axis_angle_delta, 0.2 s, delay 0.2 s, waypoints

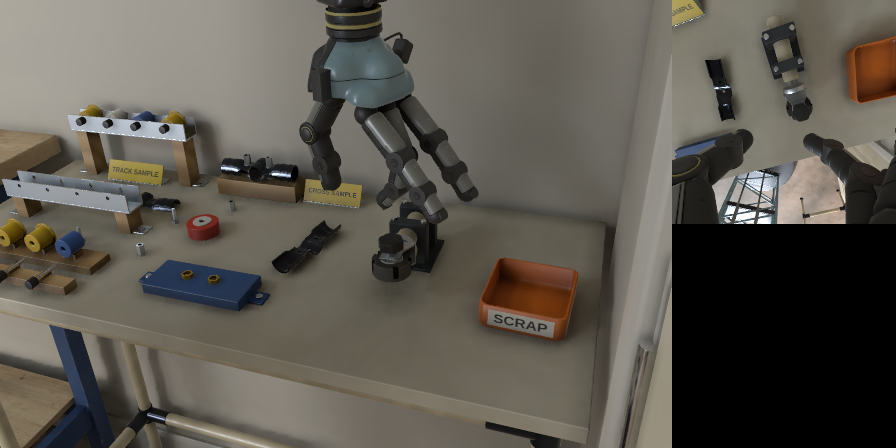R 678 24 159, 0 0 -100, 25 -97 0, 60, tips 0 -50 176, 30 125 157, 0 34 178, -30 125 157. Camera 272 -558 500, 46 74 -49, 83 -56 -6

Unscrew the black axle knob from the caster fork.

position: 0.7 -1.0 -1.0; rotation: 0.00 -0.01 -1.00 46.8; gripper: 3.9; thumb: 0.0 1.3 -0.1; index: 0.0 -0.2 0.2; middle: 0.0 -1.2 -0.2; ring: 0.0 -0.2 0.2
